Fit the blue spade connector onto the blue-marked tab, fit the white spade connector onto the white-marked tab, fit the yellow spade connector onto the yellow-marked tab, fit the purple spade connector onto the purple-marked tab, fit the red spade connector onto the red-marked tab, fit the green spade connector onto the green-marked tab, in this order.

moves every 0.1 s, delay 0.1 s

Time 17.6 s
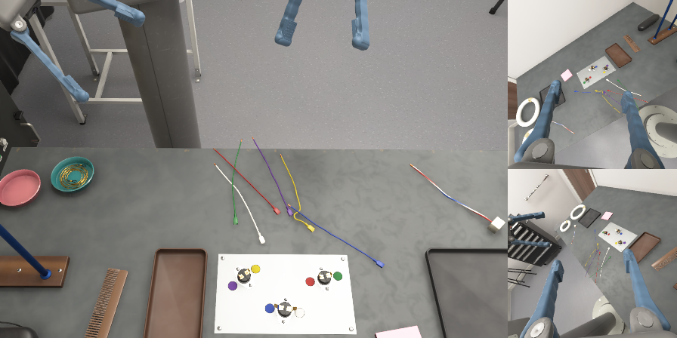C556 R451610370577558474448533421124e334622377 L525615384485569429425539553124e590610479

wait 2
R502500502500499500500
R506500506501496499500
R511500511502493498500e503503499
R516499516504490496500e504504499
R520498521505487495500e505504498
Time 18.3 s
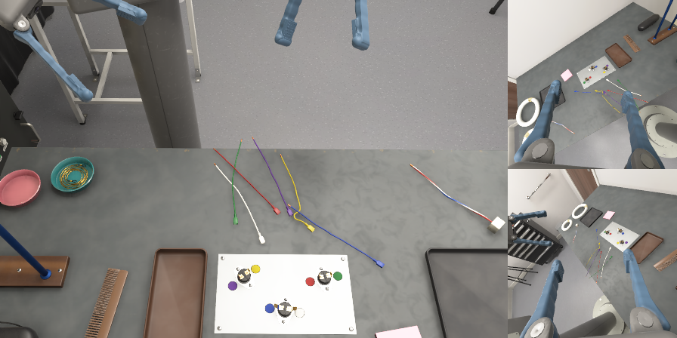C556 R453610372578557476451534420124e335622376 L525615384485569429425539553124e590610479

R524496526506484493500e508506497
R527493531508481490500e510508497
R530488535510480488500e511510497
R531483538512479485500e513511497
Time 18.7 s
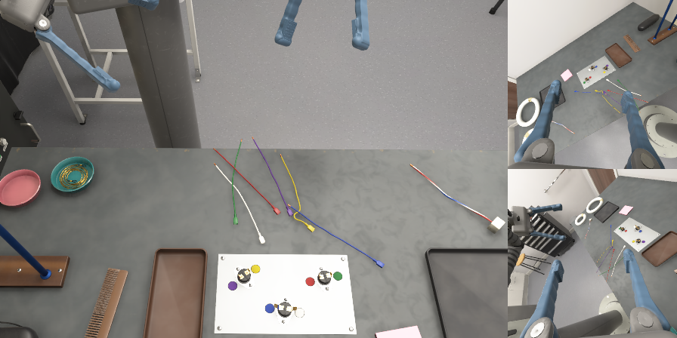C556 R459609379584553492466541416124e337624375 L525615384485569429425539553124e590610479

R532477540514478482500e515512496
R532469539516479479500e516514496
R531462534519481476500e517515497
R531454527522483473500e519516497
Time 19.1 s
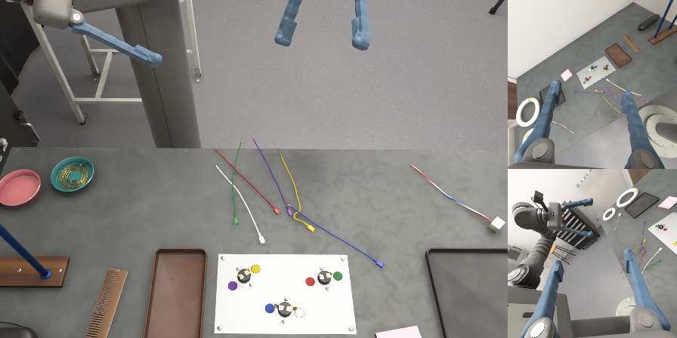C556 R469604390591538518493556417124e342627374 L525615384485569429425539553124e590610479

R529449516525487471500e520517497
R528446503528492470500e522519498
R528446487532497471500e523520498
R528450469534503472500e524520499
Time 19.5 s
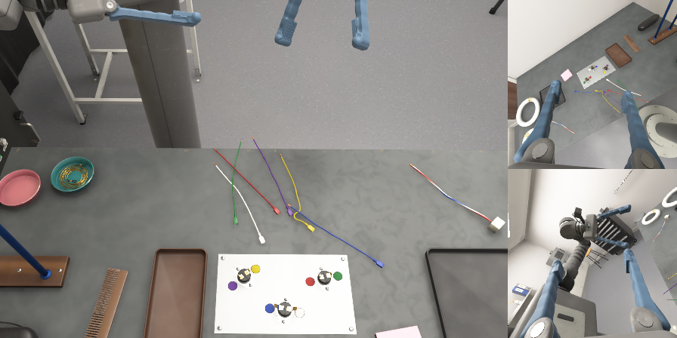C556 R478589397592505538523572434124e348631372 L525615384485569429425539553124e590610479

R530458451537508475500e525520499
R532473434538514479500e526520500
R535491420540519485500
R537510413540522492500
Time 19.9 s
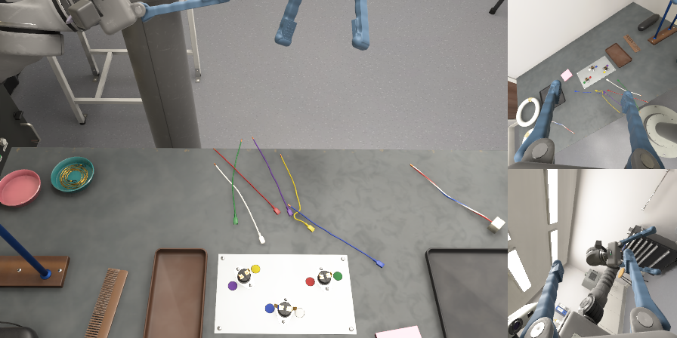C556 R487575386590467529543582461124e355636372 L525615384485569429425539553124e590610479

R539526414540523498500e528515500
R539538422539523503500e530510498
R541551432538521509500e531506496
R541564444536520515500e532502495
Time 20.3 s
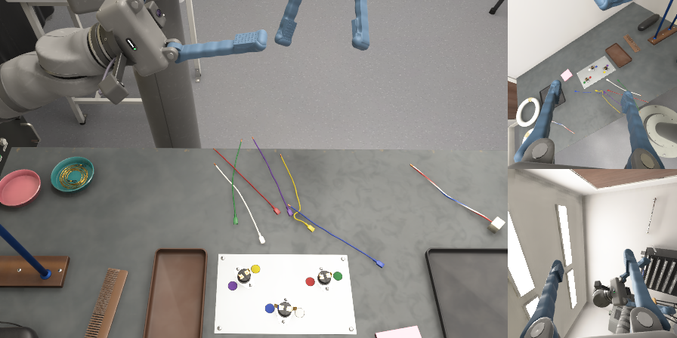C556 R498579361589456492543589487124e364641371 L525615384485569429425539553124e590610479

R540576456534518520500e532500495
R537584469531515524500e532498495
R534588483528513527500e531495494
R529586496525510528500e531493494
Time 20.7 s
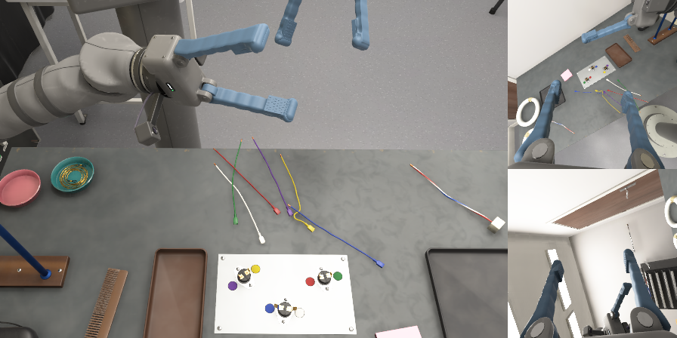C556 R510599345590479463528595514124e373642370 L525615384485569429425539553124e590610479

R523583507522507529500e531491494
R517579515519505530500e529490494
R511574521517502530500e527489495
R506568525514501529500e526489495
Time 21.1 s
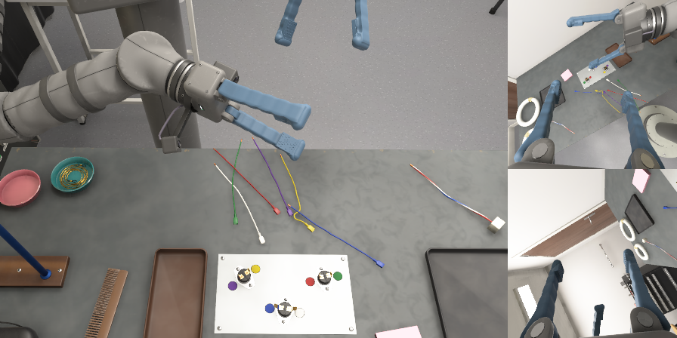C556 R518625345587515454503593537124e382640369 L525615384485569429425539553124e590610479

R501561526511499528500e524490496
R497554526509498526500e522490497
R495546525507497524500e519491498
R494539523506497521500
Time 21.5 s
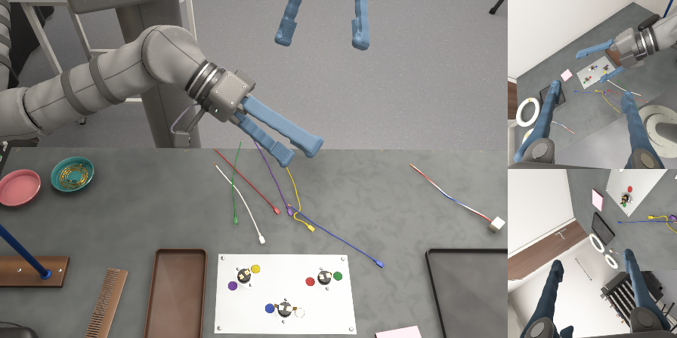C556 R520644352579545458477584549124e389638368 L525615384485569429425539553124e590610479

R494531520504497517500
R494525516503498514500
R495517512502498510500
R496511508502499507500
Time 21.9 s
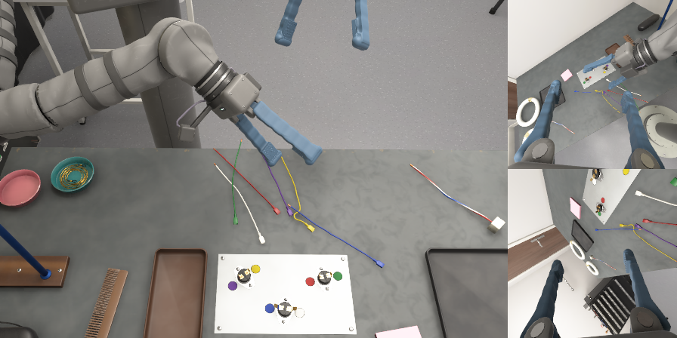C556 R518655359569562463460576552124e394636367 L525615384485569429425539553124e590610479

hold
hold
hold
hold
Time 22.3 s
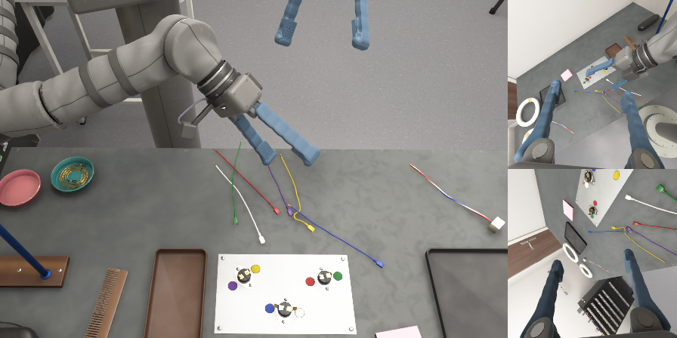C556 R517658361566566464455572553124e395635367 L525615384485569429425539553124e590610479

hold
L499500500
L497501500501501501500
L494503500501502502500
L490504500502504504500e500501499
L486506500503505506500e500501500
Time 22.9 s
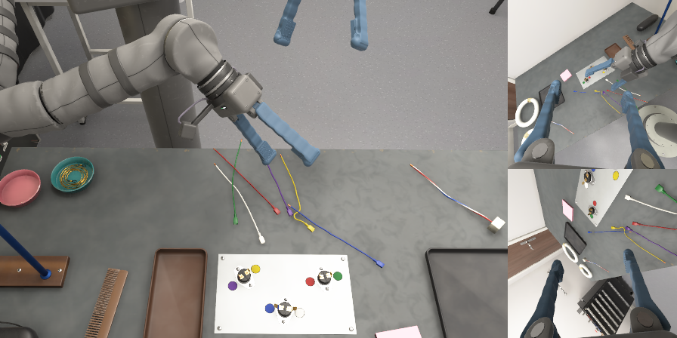C556 R517658361566567464455572553124e395635367 L525615384484569429425538554124e590610479

L482506501504507508500e500500499
L478507501505508510500e500501498
L474507501506509512500e499502497
L470506502506510514500e499503496
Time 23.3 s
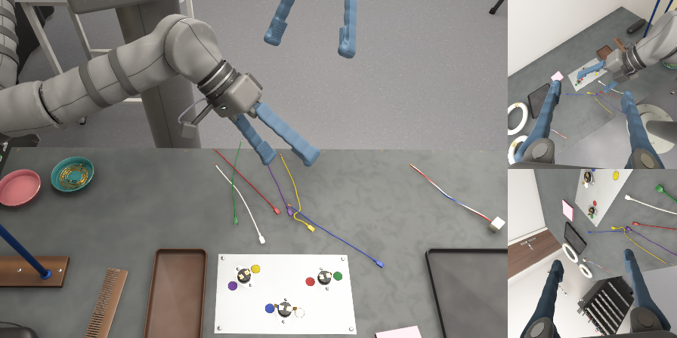C556 R517658361566567464455572553124e395635367 L520617384475570433426531560124e590610478

L466505502506511517500e499504496
L463502503507511520500e499504496
L462499502507511522500e499504496
L461494502508511525500e499504495
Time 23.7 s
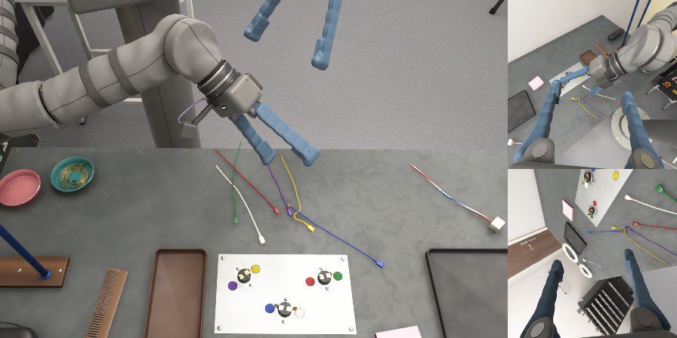C556 R517658361566567464455572553124e395635367 L510619384457569442429515569124e589611477

L461489501508510528500e499505495
L462484499508508531500e499506494
L465478495509506533500e498506494
L470473490509504535500e498506494
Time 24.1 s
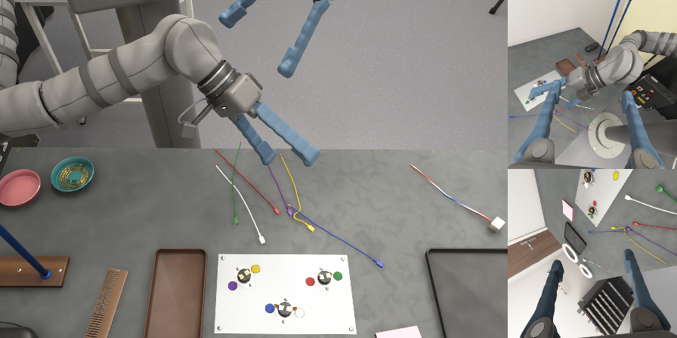C556 R517658361566567464455572553124e395635367 L498617385434559453437489577124e589612475

L476468484510501537500e498506493
L483465477510498539500e498507494
L492464470512494540500e498507494
L503465461513490541500e498507494
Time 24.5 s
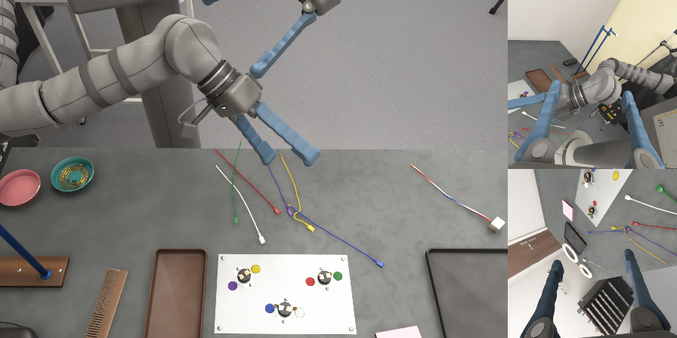C556 R517658361566567464455572553124e395635367 L489608381415535461448459575124e588614472

L514468452515486541500e497508494
L526475443517482541500e497508493
L537485435519479540500e497509493
L548498430522476538500e497508493
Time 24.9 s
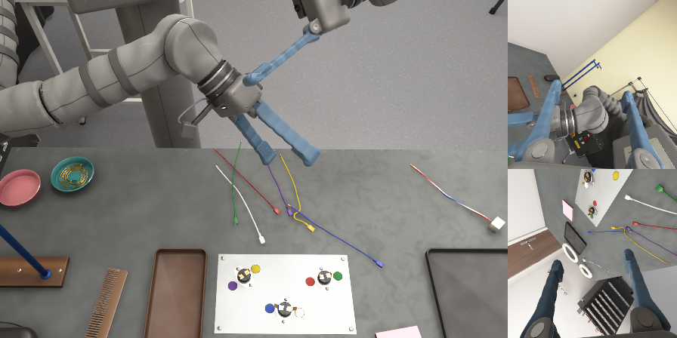C556 R517658361566567464455572553124e395635367 L491597368412504453464430562124e588616470

L557514426524473536500e497508493
L565531426527471534500e497508493
L571549428530469531500e496509493
L576566434532468529500e496509493
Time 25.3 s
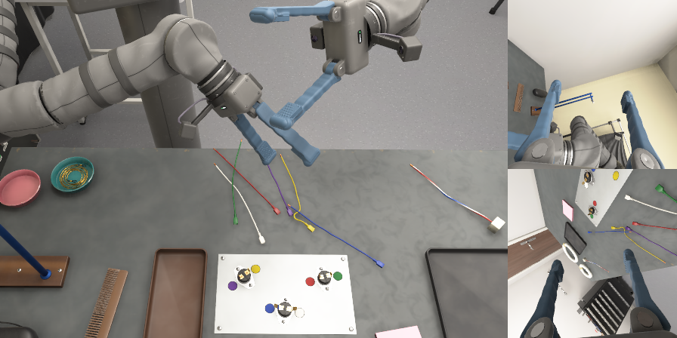C556 R517658361566567464455572553124e395635367 L507598347429487431484407534124e587618467

L578582441534467525500
L578596451536467521500
L577606460537467515500e495508487
L576611470538468509500e493508484
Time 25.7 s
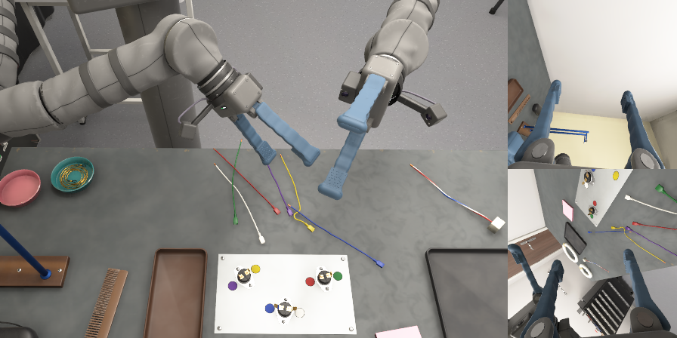C556 R517658361566567464455572553124e395635367 L530620327458498409506400499124e585621465

L574613478538470501500e491510478
L568609486539474493500e489508471
L562598492538480485500e486506465
L552582496538487479500e484504460
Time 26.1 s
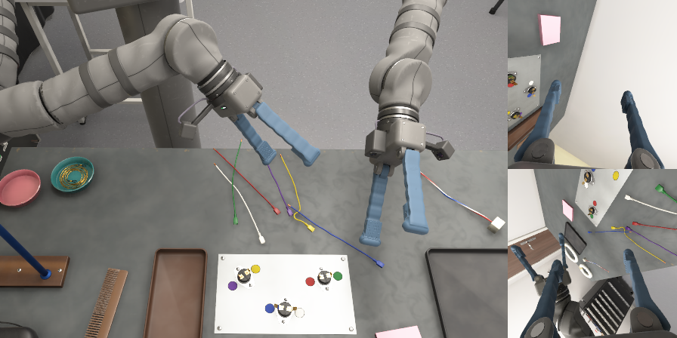C556 R517658361566567464455572553124e395635367 L553654318487533406518408465124e583623459

L542567500537494476500e481502457
L532552503536501475500e479500456
L523540506535507476500e478498456
L515530508534512479500e477496458
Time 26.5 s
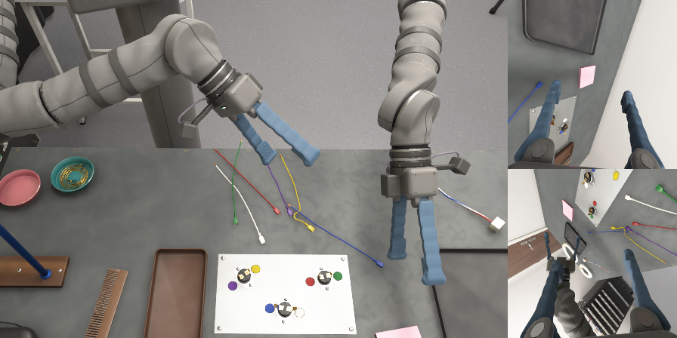C556 R517658361565567464455572553124e395635367 L567677317508566425504425434124e578624447

L507522510532515482500e477495459
L501517512531518485500e476494462
L496512514529519488500e477493465
L493508515527520491500e477493468
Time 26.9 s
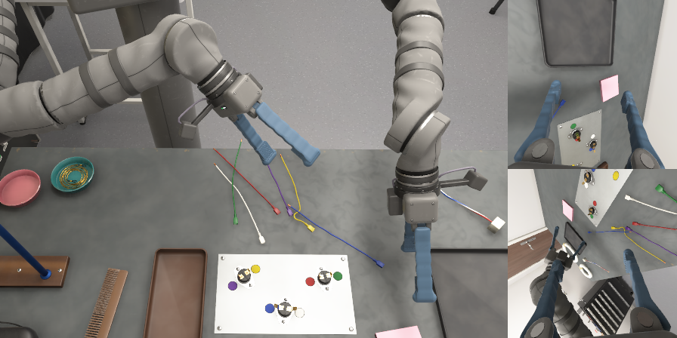C556 R517658361565567464455572553124e395635367 L571686320515585450480453414124e571623435

L490504515525520493500
L489501514522520495500
L488499513520519497500
L489498512518518498500
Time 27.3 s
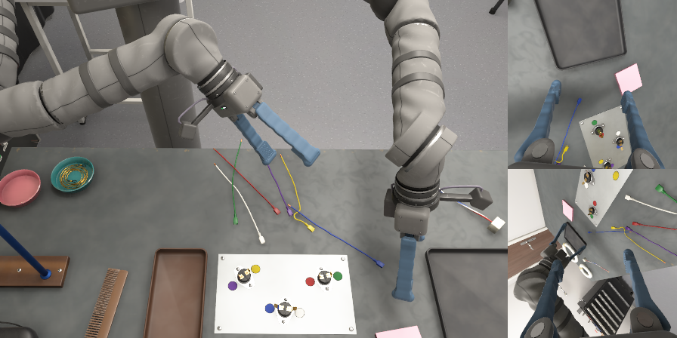C556 R517658361566567464455572553124e395635367 L569688324514595471458479412124e565621426

L489497511515516500500
L490497509512514500500
L492497508510511500500
L494498506508509500500
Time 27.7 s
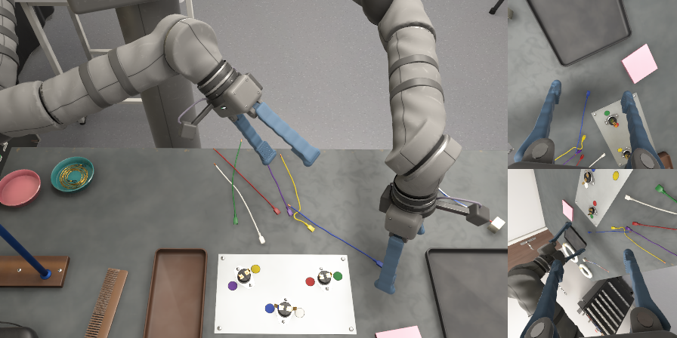C556 R517658361566567464455572553124e395635367 L565687328512598485442494419124e560619421

L496498504
L498498502503503500500
L499499501
hold
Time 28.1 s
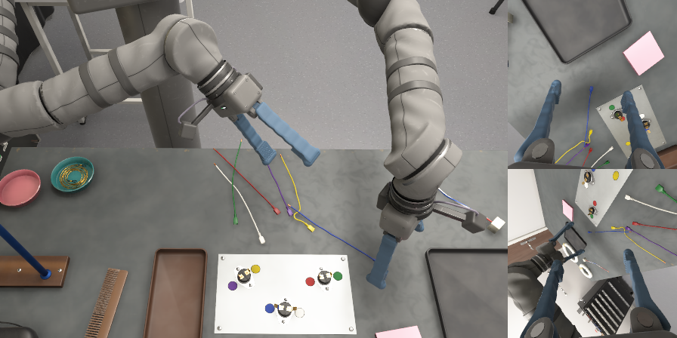C556 R517658361566567464455572553124e395635367 L564686329511599491436500423124e558618419

hold
R500500500500500500460 L500503500500500500460
R500500500500500500460 L500506499500500500460
R500500500500500500460 L500511499500501500460
L500515499500501500460
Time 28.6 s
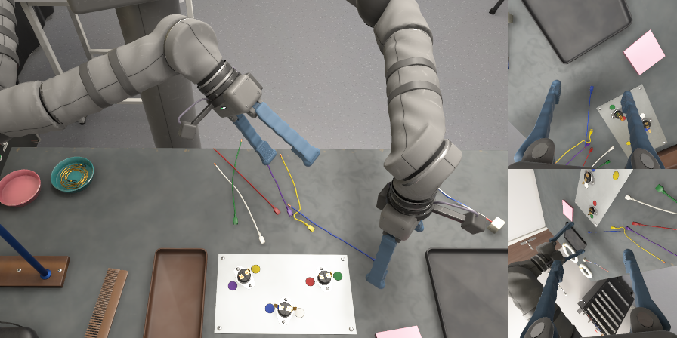C556 R517658361566567464455572553124e395635367 L564687329511599491436500423123e558618419

R500500500500500500460 L500517499500501500460
R500500500500500500460 L500518499500500500460
R500500500500500500462 L500518499500500500460
L500518499500500500465
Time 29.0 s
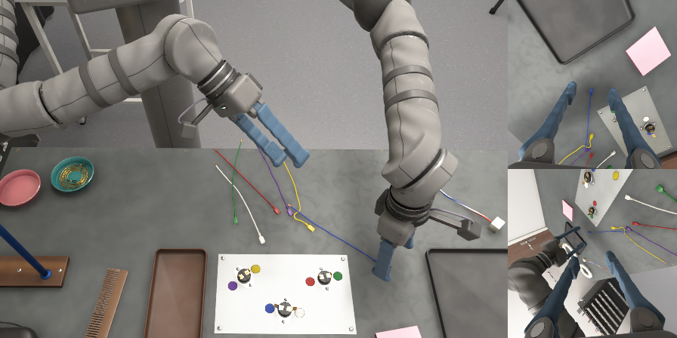C556 R517658361566567464455572553044e395635367 L564691329511599491435500424052e557620418

L500518499500501500500
L501518500
L500518500
L500517500
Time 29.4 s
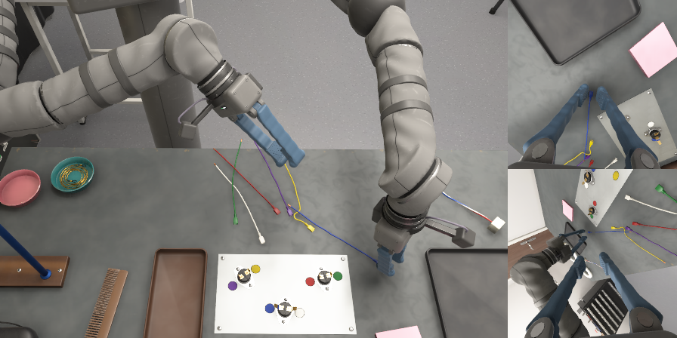C556 R517658361566567464455572553030e395635367 L564697329511599491435500424017e555623417

L499515499
L500511499
L501508500
hold
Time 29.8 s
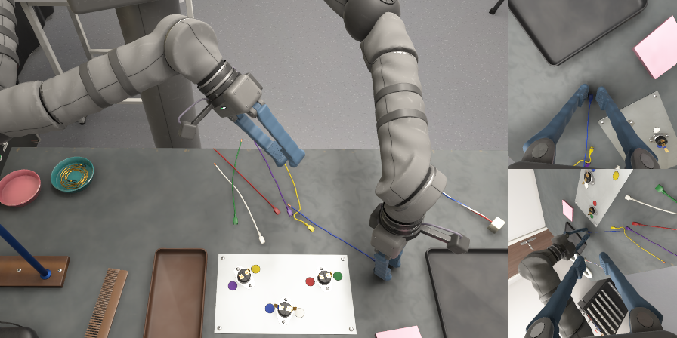C556 R517658361566567464455572553030e395635367 L564702329511599491435500424017e553625417

hold
L501503500500500500492
L501503500500500500492
L501503500500500500492
hold
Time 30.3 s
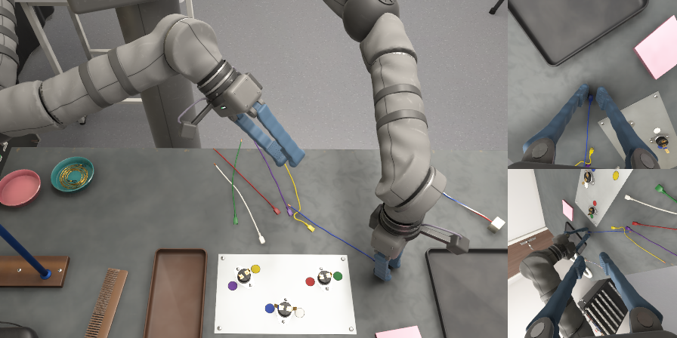C556 R517658361566567464455572553030e395635367 L564702329510599491434500424017e553625417

L500503501500500500489
hold
hold
hold
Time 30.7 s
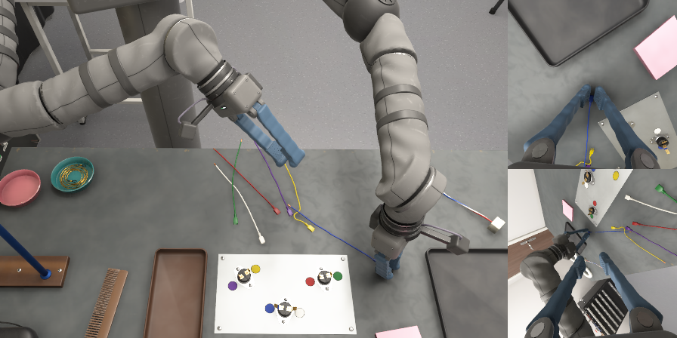C556 R517658361566567464455572553030e395635367 L564702329510599491434500424008e553625417

hold
hold
hold
hold
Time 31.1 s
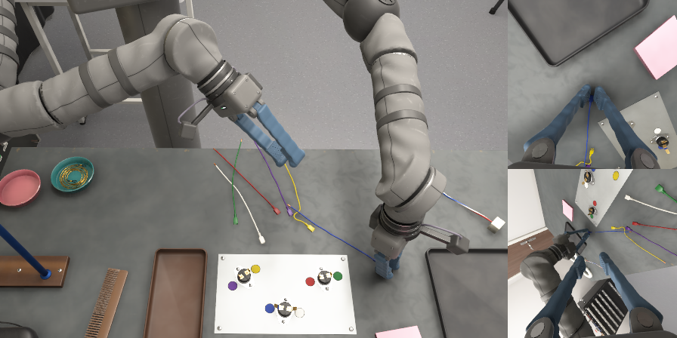C556 R517658361566567464455572553030e395635367 L564702329510599491434500425007e553625417

hold
L500500500
L500495501500499500500
L498485502500498502500
L496473504501495504500
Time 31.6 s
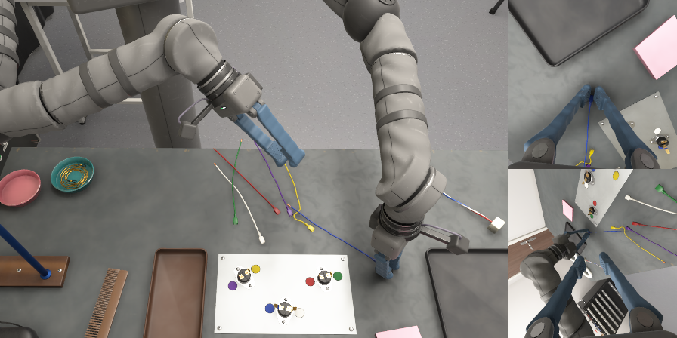C556 R517658361566567464455572553030e395635367 L564702329510599491435500424007e553625417

L492463509502491507500
L487459513503487510500
L482461519504484512500
L478467523504482514500
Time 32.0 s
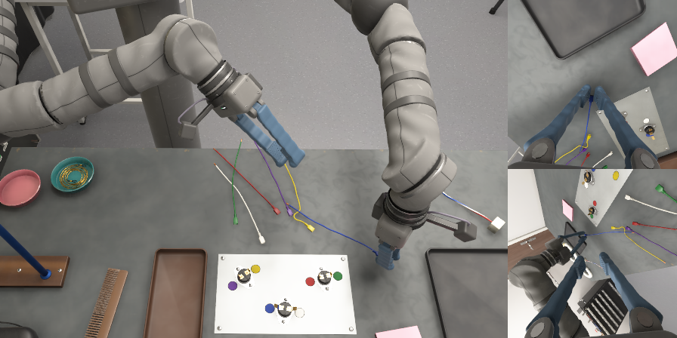C556 R517658361566567465455572553030e395635367 L562693331506600492441497420007e557622419

L475473526505481515500
L474476528505480516500
L473477529505479517500
R501500500 L473477529505479517500
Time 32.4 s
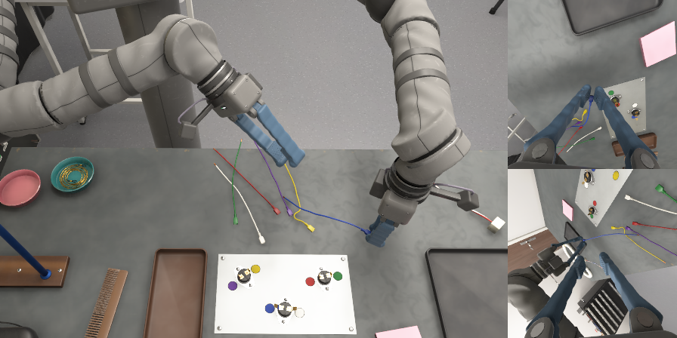C556 R517658361566567465455572553030e395635367 L555684338493600496458493410007e563619424

R508502498 L472478529505479517500e523492526
R516504496 L472478529505480517500
R526508492 L472478528505480517500
R532511490 L474479527505480516500
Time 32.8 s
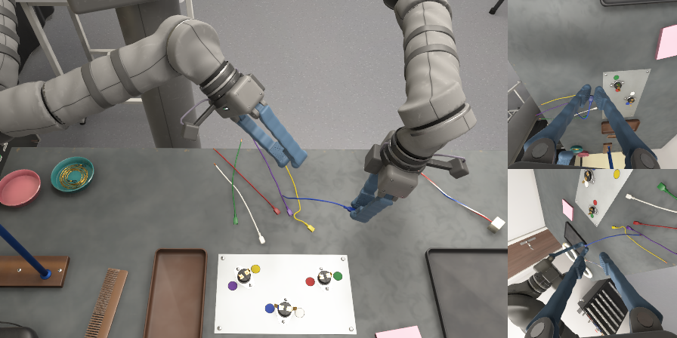C556 R519658360566567465455572553030e396635367 L547677346477597497480492402007e571617432

R529513490 L478482523504483514500
R522512492 L483486518503487511500
R512508495 L489491512502492508500
hold
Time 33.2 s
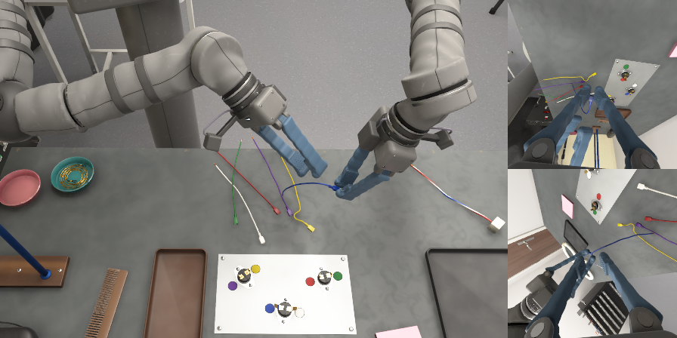C556 R527662357565567465455572553030e404635369 L540671354464593495500494400007e576616440

R502502499
hold
L499500500
hold
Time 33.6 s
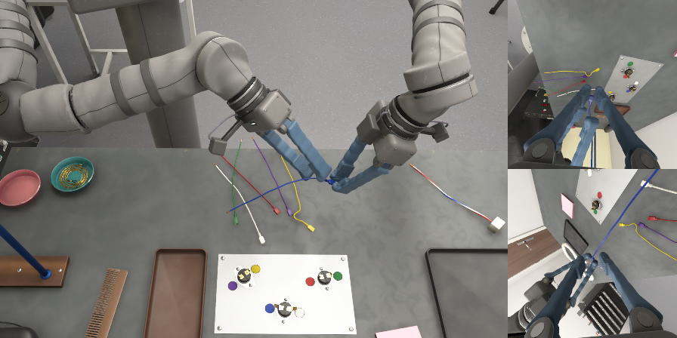C556 R529663356566567465455572553030e405636369 L538670356460592494503495400007e577616442

hold
hold
hold
hold
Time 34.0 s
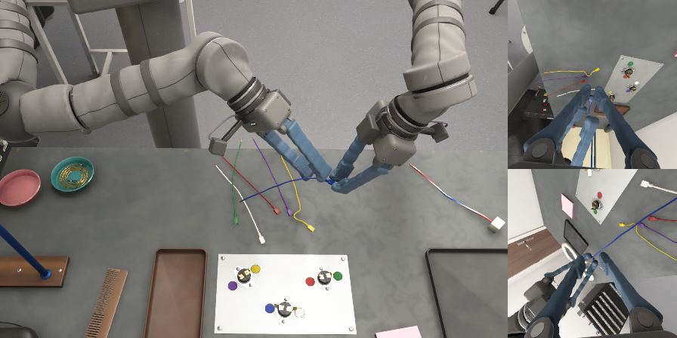C556 R529663356566567464455572553030e405636369 L538670356460592495503496400007e577616441

hold
hold
hold
hold
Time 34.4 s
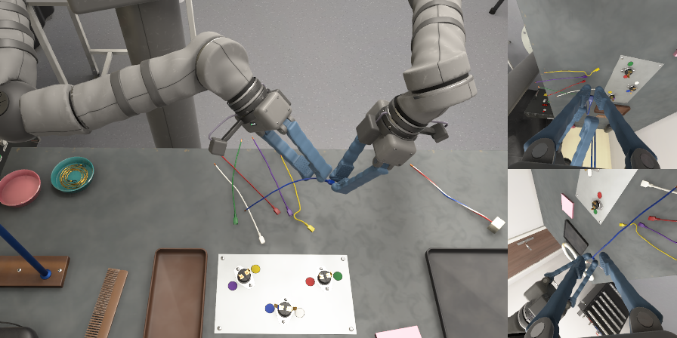C556 R529663356566567464455572553030e405636369 L538670356460592495503496400007e577616441

hold
hold
hold
R503502498499499502500
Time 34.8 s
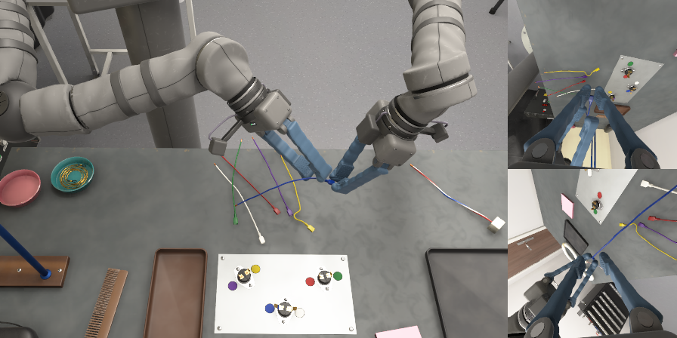C556 R529663356566567464455572553030e405636369 L538670356460592495503495400007e577616441

R506505497499499503500
R509508495498499503500
R510510495499499503500
R508510494499500502500
